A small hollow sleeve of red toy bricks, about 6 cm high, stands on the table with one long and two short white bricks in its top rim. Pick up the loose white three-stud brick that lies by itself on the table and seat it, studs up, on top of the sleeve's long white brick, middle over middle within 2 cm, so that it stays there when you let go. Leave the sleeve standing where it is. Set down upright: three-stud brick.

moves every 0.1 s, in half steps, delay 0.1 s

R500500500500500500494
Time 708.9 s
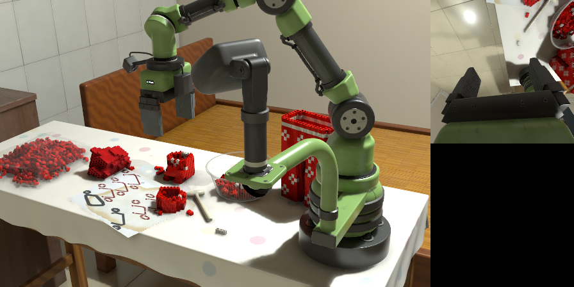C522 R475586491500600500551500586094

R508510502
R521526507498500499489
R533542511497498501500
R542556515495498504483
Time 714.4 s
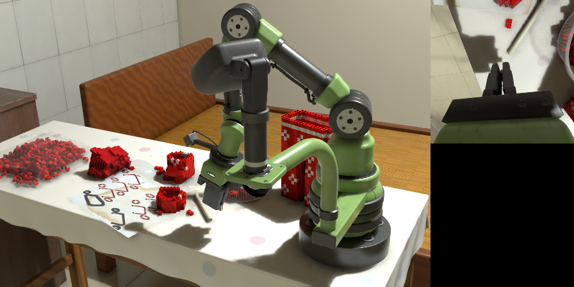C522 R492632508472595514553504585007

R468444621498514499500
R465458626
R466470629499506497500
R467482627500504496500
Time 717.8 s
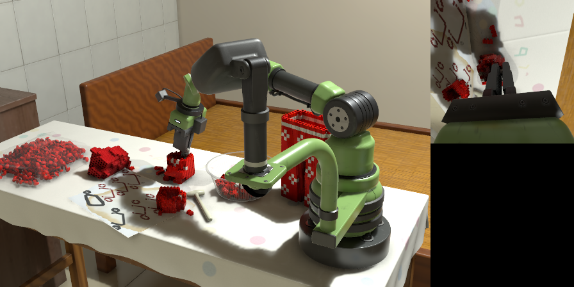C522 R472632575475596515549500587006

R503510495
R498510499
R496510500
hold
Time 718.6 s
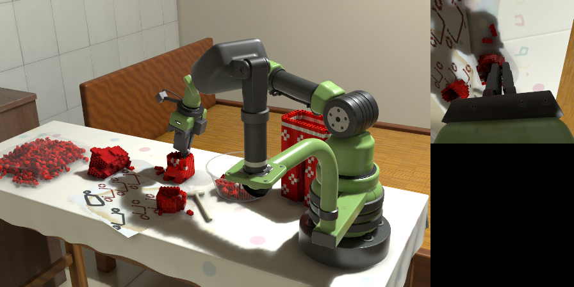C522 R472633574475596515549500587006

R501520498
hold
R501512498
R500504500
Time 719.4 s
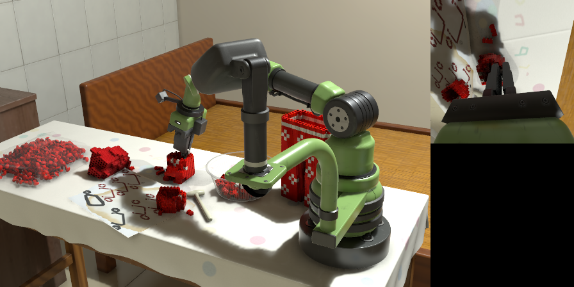C522 R472633574475596514549500587006

R500502500500500500517
hold
hold
hold
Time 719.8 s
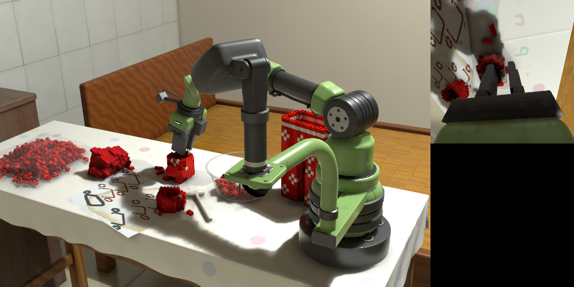C522 R472633574475596514549500587023

R500498500500500500505
R500488500
R500474500500500500509
R505452498
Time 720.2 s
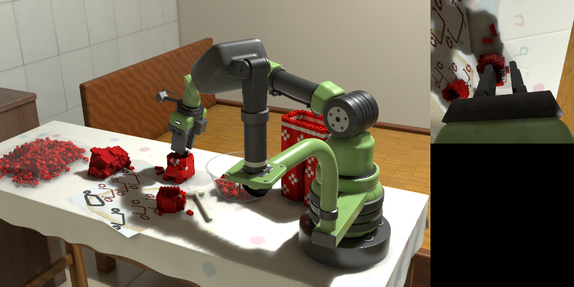C522 R472633574475596514549500587037

R513434493500500500509
R525418486
R536414478500500500505
R543426475
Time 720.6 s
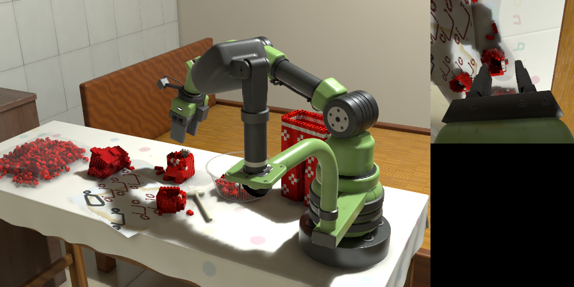C522 R474622573475596514549500587052

R543446475
R530468482
hold
hold
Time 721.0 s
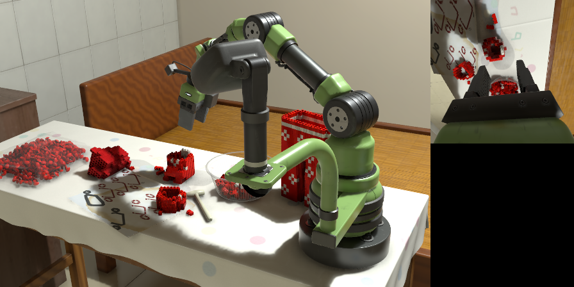C522 R480614569475596515549500587051

R503498499
hold
hold
hold
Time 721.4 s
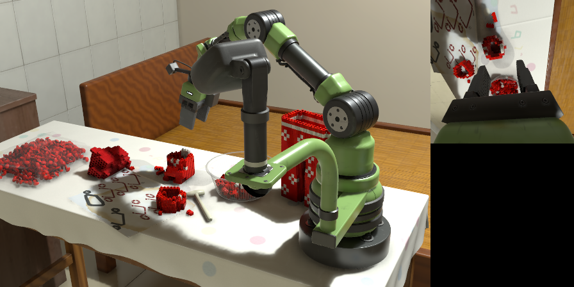C522 R481613569475596514549500587051

hold
hold
hold
hold
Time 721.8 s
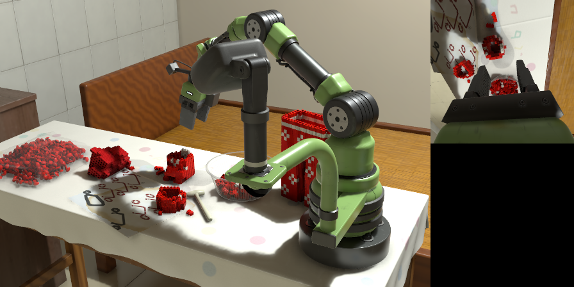C522 R481613569475596514549500587051

hold
hold
hold
hold
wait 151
done
